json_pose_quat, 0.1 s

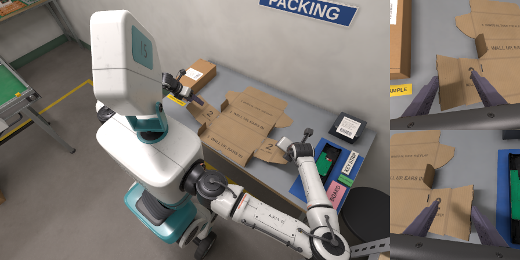R 476 -343 95, 48 23 -85, -2 -96 -27, 75. L 486 197 94, 46 -25 -85, -2 -96 28, 76. Base. Camera -110 -385 976, 40 43 -81, 62 -78 -10
{"right": {"position": [0.476, -0.343, 0.095], "rotation": [0.130, -0.960, 0.043, -0.243], "gripper": 0.075}, "left": {"position": [0.486, 0.197, 0.094], "rotation": [0.137, 0.961, 0.025, 0.237], "gripper": 0.076}, "base": [0.000, 0.000, 0.000]}

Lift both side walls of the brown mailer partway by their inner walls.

{"right": {"position": [0.477, -0.325, 0.124], "rotation": [0.141, -0.959, 0.045, -0.242]}, "left": {"position": [0.486, 0.178, 0.123], "rotation": [0.147, 0.960, 0.027, 0.237], "gripper": 0.075}}
